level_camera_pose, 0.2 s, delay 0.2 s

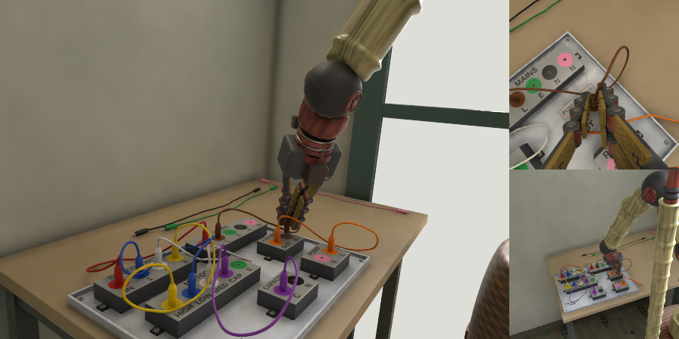R 79 240 679, -12 87 47, 96 -1 27, 10. Camera 316, 1 22 98, 100 -6 0
R520560420488587547596499527010

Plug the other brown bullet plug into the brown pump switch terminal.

R520561419489590542596499527006
